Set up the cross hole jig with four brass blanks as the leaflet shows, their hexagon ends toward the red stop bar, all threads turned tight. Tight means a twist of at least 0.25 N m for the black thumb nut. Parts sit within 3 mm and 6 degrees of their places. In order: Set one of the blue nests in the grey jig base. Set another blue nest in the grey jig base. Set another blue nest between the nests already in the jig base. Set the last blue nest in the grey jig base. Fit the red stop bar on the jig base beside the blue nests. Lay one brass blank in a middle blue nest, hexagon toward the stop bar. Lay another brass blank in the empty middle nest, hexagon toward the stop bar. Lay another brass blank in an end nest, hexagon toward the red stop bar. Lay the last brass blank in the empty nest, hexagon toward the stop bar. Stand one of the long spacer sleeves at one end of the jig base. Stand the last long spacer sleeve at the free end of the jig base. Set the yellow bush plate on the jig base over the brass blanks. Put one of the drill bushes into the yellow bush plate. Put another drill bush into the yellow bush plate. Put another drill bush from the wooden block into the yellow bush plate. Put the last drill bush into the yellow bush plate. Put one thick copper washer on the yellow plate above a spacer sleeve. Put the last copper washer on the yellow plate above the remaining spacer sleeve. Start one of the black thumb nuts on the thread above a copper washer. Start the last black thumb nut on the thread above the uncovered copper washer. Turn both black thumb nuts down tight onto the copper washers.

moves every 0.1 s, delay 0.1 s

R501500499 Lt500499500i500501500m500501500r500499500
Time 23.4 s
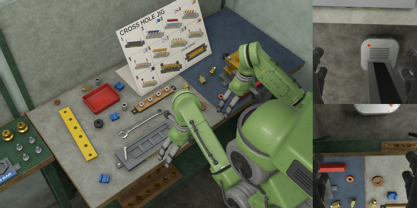C552 R575768454500600500421500438126t518426647i518574647m482574647r482426647e633730410 L520768403500600500579500562126t518574647i518426647m482426647r482574647e561729343

L498500502500495500500t500494500i500506500m500506500r500494500
L494501505499487499500t500488500i500512500m500512500r500488500
L489502509498476498500t500489500i500511500m500511500r500489500
L483503514498466497500t500491500i500511500m500511500r500489500
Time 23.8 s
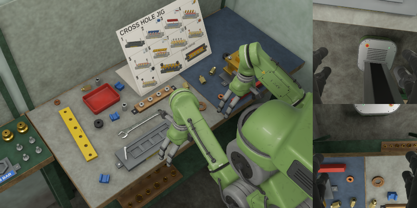C552 R575768454500600500421500438126t518426647i518574647m482574647r482426647e634730410 L518768406502600499565500576110t518563647i518437647m482437647r482563647e558730347

L480504517498460496500t500494500i500511500m500511500r500489500
L478505518498457496500t500495500i500511500m500511500r500489500
L478505518499456496500t500495500i500511500m500511500r500489500
L478504517500455496500t500493500i500511500m500511500r500489500
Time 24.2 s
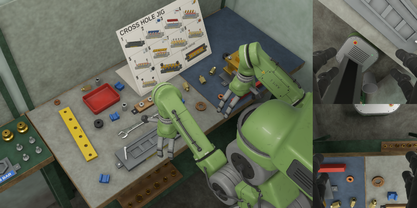C552 R575768454500600500421500438126t518426647i518574647m482574647r482426647e634730410 L508771414509600499508501600089t518555647i518450647m482450647r482550647e549731358

L479504517501455496500t500492500i500511500m500511500r500489500e482506515
L479505517502455496500t500492500i500511500m500511500r500488500
L478505517503455497500t500491500i500512500m500512500r500488500e486509510
L478504517503455497500t500491500i500512500m500512500r500488500e489504506
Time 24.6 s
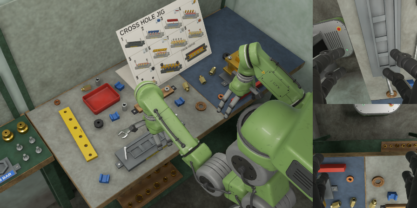C552 R575768454500600500421500438126t518426647i518574647m482574647r482426647e634730410 L499773422514599508444501583066t518545647i518463647m482463647r482536647e542735364

L480504517504454497500t500492500i500506500m500506500r500495500
L480504517505454498500t500489500i500506500m500506500r500494500
L479504518505455499500t500488500
L479505517505455500500t500497499i500507498m500507498r500493498
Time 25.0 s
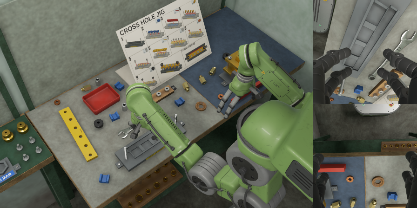C552 R575768454500600500421500438126t518426647i518574647m482574647r482426647e634730410 L489775430507597522405500530044t518532647i518472647m482472647r482528647e537741367

L480505517505454500500t500487496i500522493m500522493r500478493
L481505518505454501500t500497499i500503499m500503499r500497499
L481504518505454502500t500487498i500512497m500512497r500488497
L481504518505455503500t500502502i500489503m500489503r500511503
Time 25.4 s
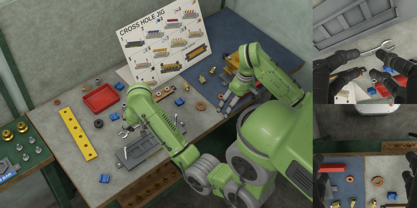C552 R575768454500600500421500438126t518426647i518574647m482574647r482426647e634730410 L481777437492596527404500472026t518525645i518483644m482483644r482517644e536746369

L480505519505454503500
L480505519504454504500
L480505519503454504500
L481505520503455505500t500501500
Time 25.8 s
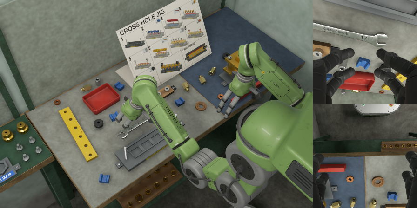C552 R575768454500600500421500438126t518426647i518574647m482574647r482426647e634730410 L471780446471593520443500418035t518526647i518475646m482475646r482525646e535748375

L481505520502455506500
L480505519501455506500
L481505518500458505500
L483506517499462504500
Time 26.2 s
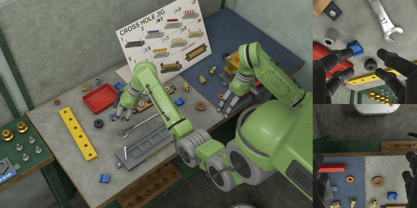C552 R575768454500600500421500438126t518426647i518574647m482574647r482426647e634730410 L462782454458590497506500400036t518526647i518474646m482474646r482526646e530742389

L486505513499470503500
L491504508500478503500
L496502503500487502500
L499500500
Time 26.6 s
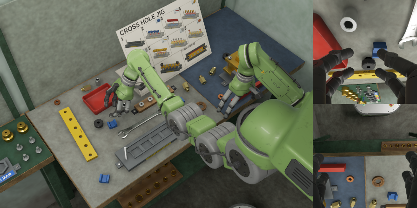C552 R575768454500600500421500438126t518426647i518574647m482574647r482426647e634730410 L457785459459588479545500411036t518526647i518474646m482474646r482526646e523728405

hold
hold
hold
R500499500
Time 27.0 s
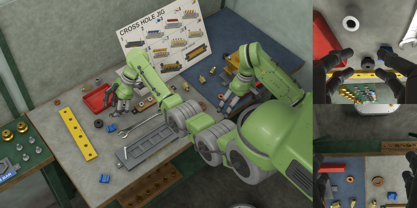C552 R575768454500600500421500438126t518426647i518574647m482574647r482426647e634730410 L456785459459588478547500412036t518526647i518474646m482474646r482526646e522726406

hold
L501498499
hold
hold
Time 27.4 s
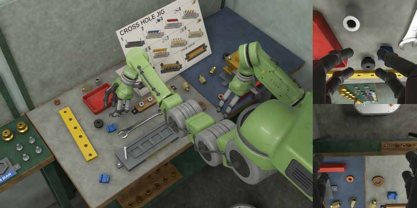C552 R575768454500600500421500438126t518426647i518574647m482574647r482426647e634730410 L456785459459588478547500412036t518526647i518474646m482474646r482526646e522727406

L503499498500501500500
L510497499501509500500t500499500
L519494501502519499500
L532493501503532498500
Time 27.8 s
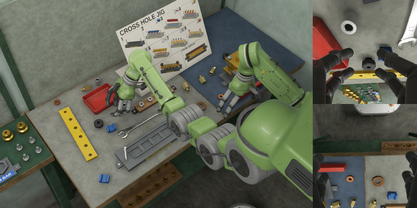C552 R575768454500600500421500438126t518426647i518574647m482574647r482426647e634730410 L460784460457589485534501406036t518526647i518474646m482474646r482526646e526733402

L542493501504542498500
L547496502504548497500
L546498503503550496500
L546500504502551495500
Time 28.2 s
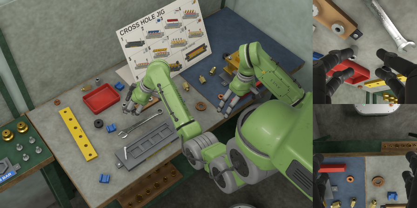C552 R576767454500600500421500438126t518426647i518574647m482574647r482426647e634730410 L477781461460590515477506403036t518525647i518474646m482474646r482526646e536744388

L546500505501551494500
L546500505501551494500
L546500505500550494500
L546499506499550494500
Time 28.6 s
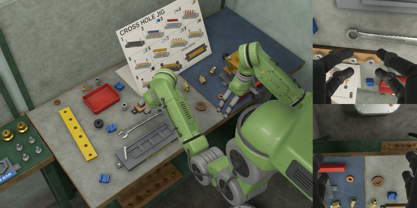C552 R575768454500600500421500438126t518426647i518574647m482574647r482426647e633730410 L497782464487592537417511445036t518525647i518474646m482474646r482526646e541749378

L546499507498551494500
L547499508497552495500e494484519
L547499508496551496500
L547499508495551496500
